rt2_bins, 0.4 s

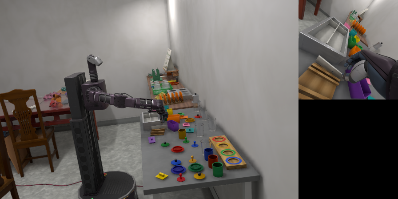R 574 -158 70, 0 8 -100, 12 99 8, 16, tips 12 25 104, 20 54 105, 5 54 105, -8 34 55, -18 32 50. Base. Camera 767 -2028 752, -14 96 -25, 99 11 -11

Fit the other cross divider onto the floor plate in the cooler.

0 128 128 124 128 128 128 202 128 128 128 128 128 128 128 128 128 128 128 128 128 128 128 128 128 128
